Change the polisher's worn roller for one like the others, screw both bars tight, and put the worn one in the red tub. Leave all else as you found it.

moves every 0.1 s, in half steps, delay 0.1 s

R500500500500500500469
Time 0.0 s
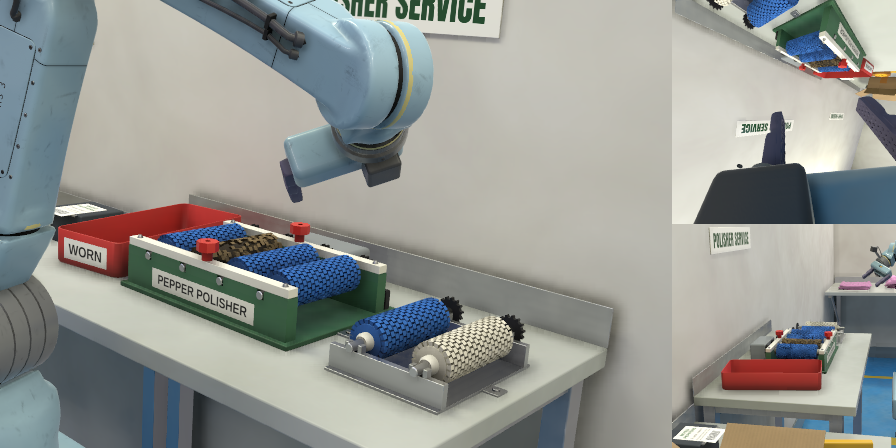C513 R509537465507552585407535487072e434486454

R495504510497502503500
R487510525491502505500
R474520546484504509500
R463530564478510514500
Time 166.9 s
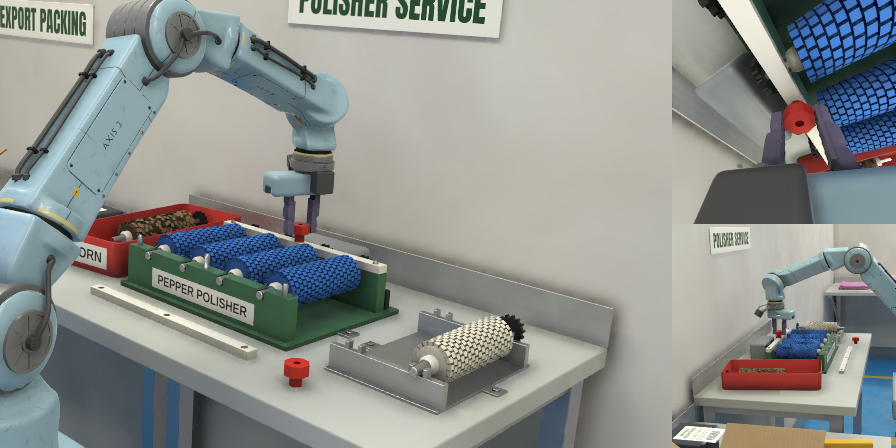C513 R495583583500600500415500448030e443509523

R500500497500516500500
R502500496500534500500
R502500493500552500500
R502500490500566500500
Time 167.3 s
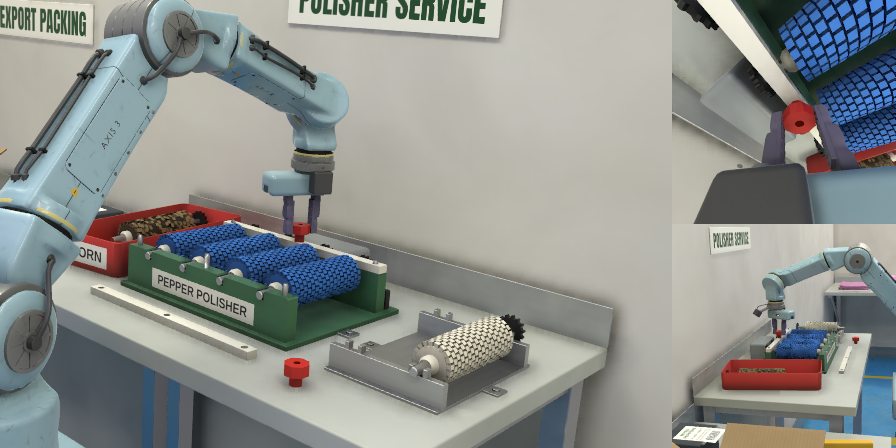C513 R495583582500600500407500464030e442509523

R501500492500558503500
R500500494501540502500
R500500497500522500500
hold
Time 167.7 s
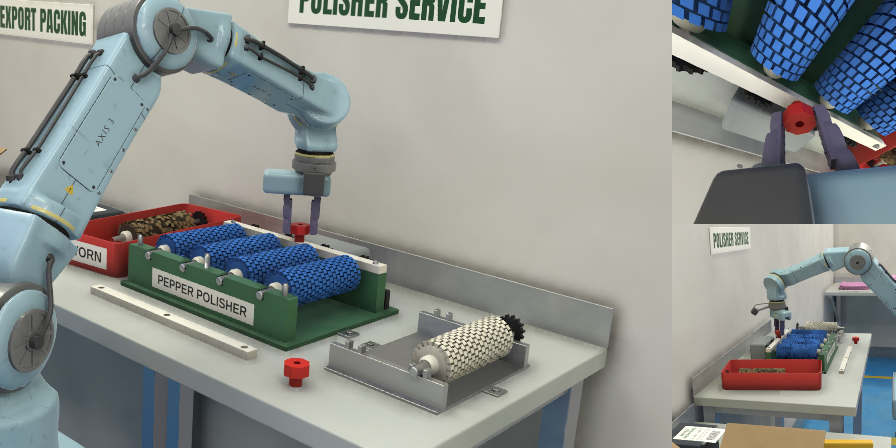C513 R495583581500600500400500500030e440509524

hold
R500500497500520500500
R499500496500538500500
R499500493500556500500
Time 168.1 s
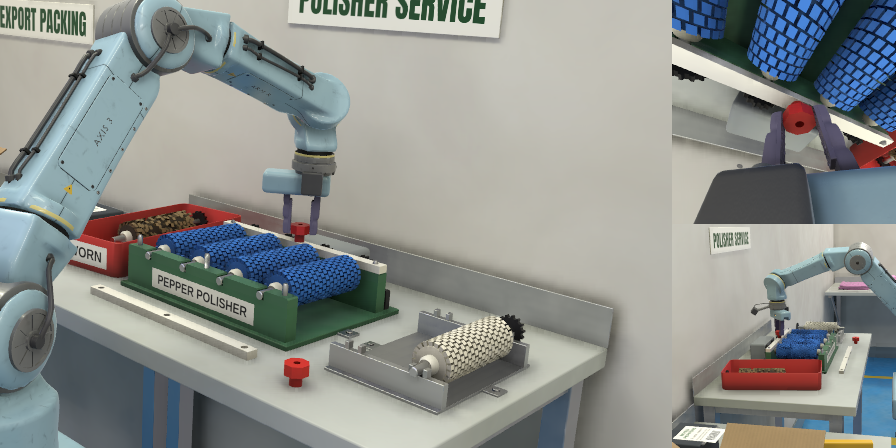C513 R495583580500600500401500511030e439509525

R498500491500570500500
R498500494500562500500
R499500496500544500500
R497500497500526500500
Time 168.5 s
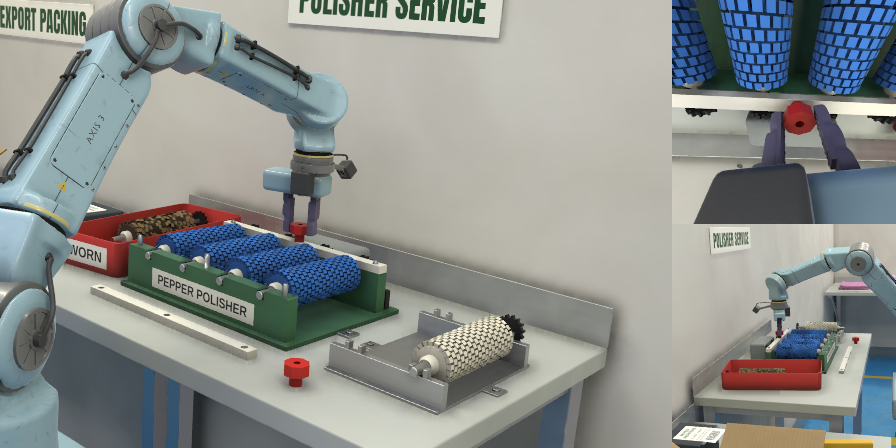C513 R495583579500600500414500550031e435509526

R499500498
R500500500
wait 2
R500500500500502503510
hold
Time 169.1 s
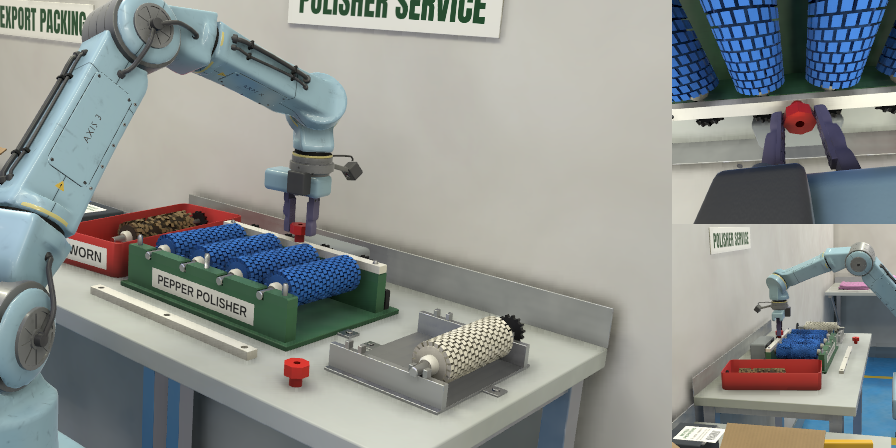C513 R494583579501600500417500556030e435509527

R500500500500502500500
hold
R502488499
R502468496
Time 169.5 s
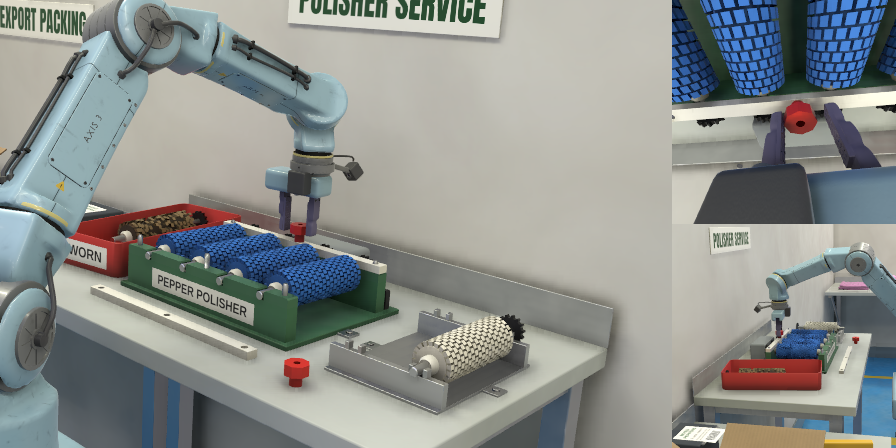C513 R495582579500600500418500557041e435509526

R486464478500482500500
R458480452500452500500
R433494431500432500500
R420500423500424500500
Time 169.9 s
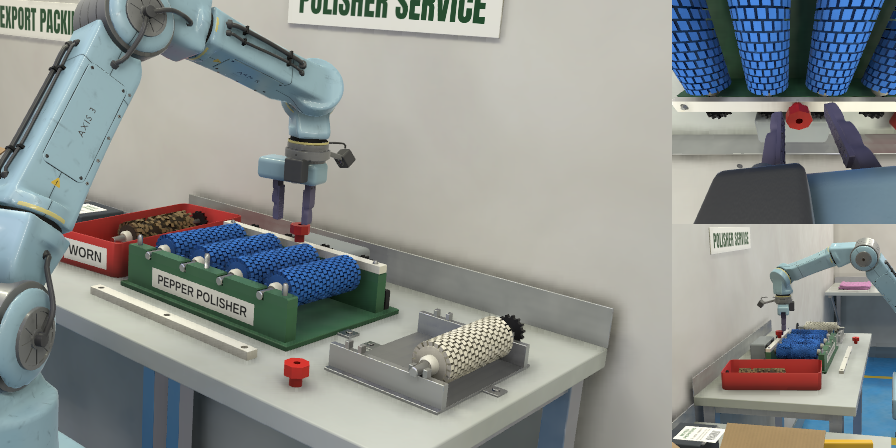C513 R489577571500600500407500536041e430500515

R415502420500420500500
R415502417499420498500
R414502419499420498500
R412502417498420501500
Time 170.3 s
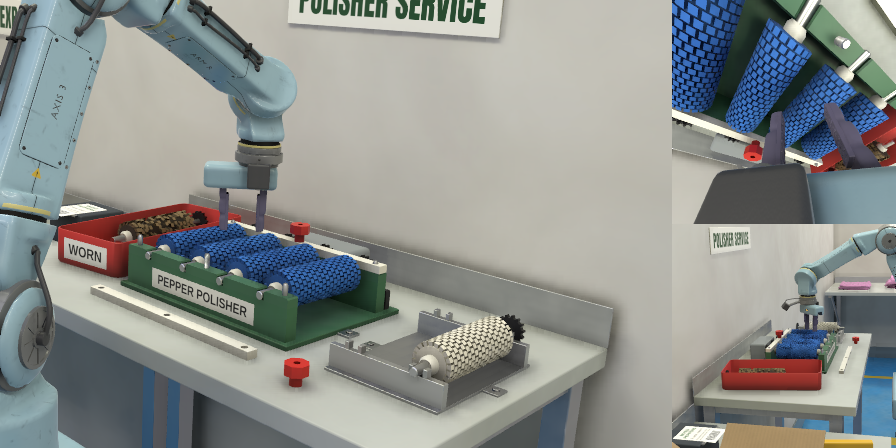C513 R470577553501600500403501476041e422489494

R416514419498426501500
R426536427500434500500
R443562446500450500500
R468584469498474501500
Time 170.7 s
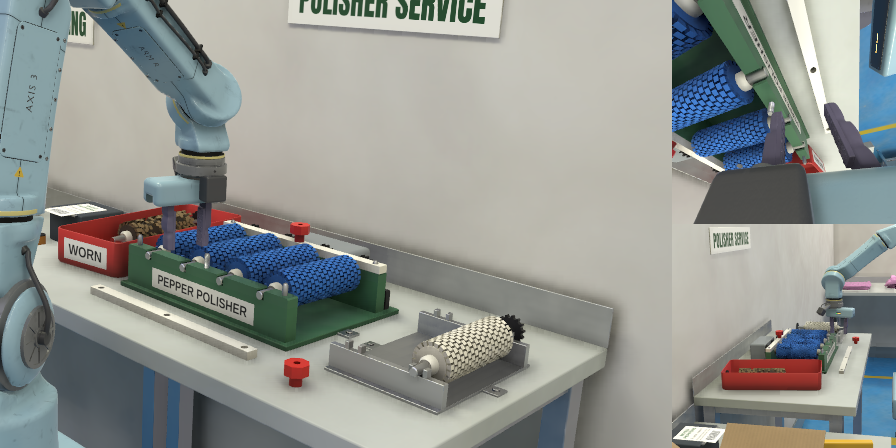C513 R453583537500600501429501430041e418485479

R487586488497492500500
R495566494
R497540497
R500516500
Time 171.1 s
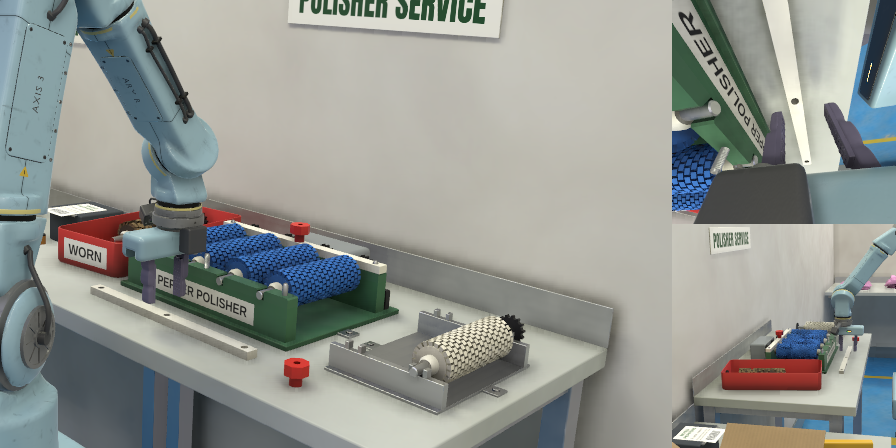C513 R450599534500600500434500425041e420487488

hold
hold
hold
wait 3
R499514498500500500489
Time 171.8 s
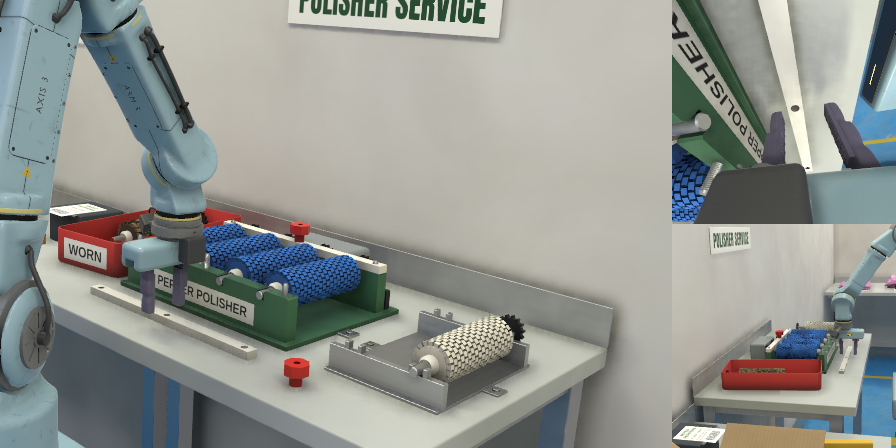C513 R450600534500600500434500425041e420487489

R499526498
R499526498
R496520495
hold
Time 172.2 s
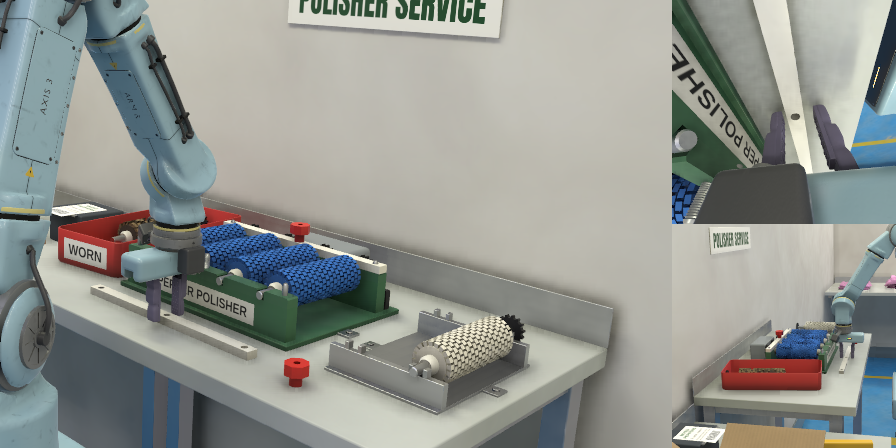C513 R450605533500600500434500425030e421488493

hold
hold
R502500499500500500470
hold
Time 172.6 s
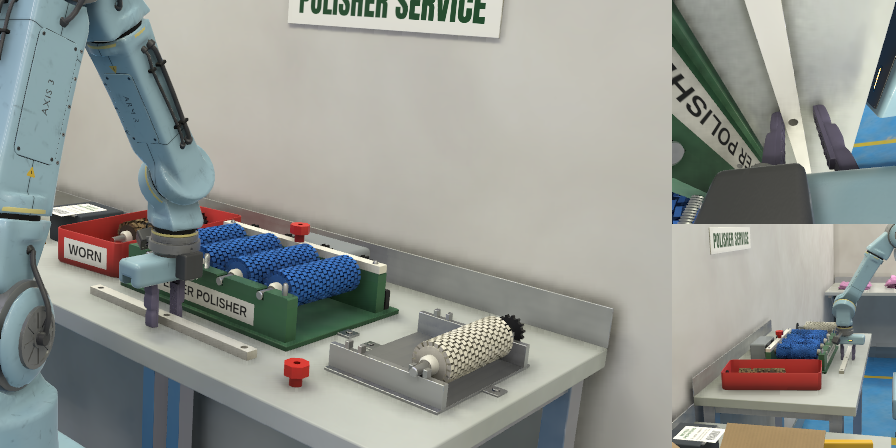C513 R450605533500600500434500425029e422488493

R500500500
hold
hold
hold
